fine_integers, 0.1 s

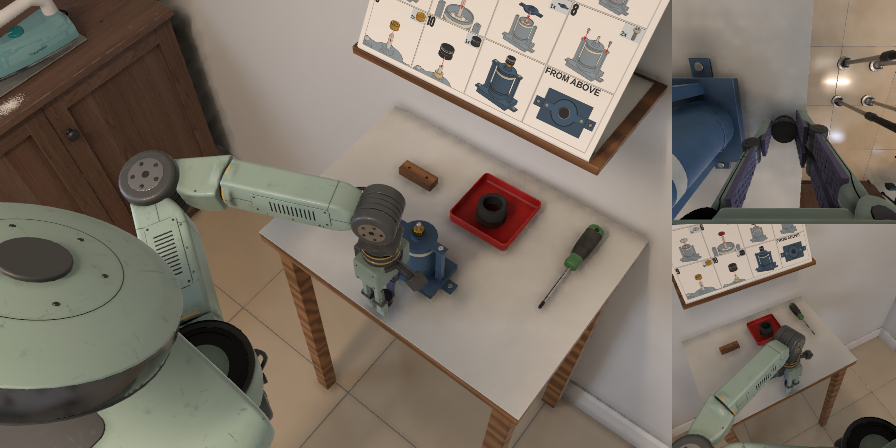R 563 0 33, 0 0 -100, -100 0 0, 29. Base. Camera 140 -396 1064, 38 45 -81, 66 -74 -10
56300,-11,3250,-22202,22158,-8,2891,0,0,0

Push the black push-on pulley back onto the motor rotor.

56315,-6,4508,-22198,22150,-6,0,7,22,-1
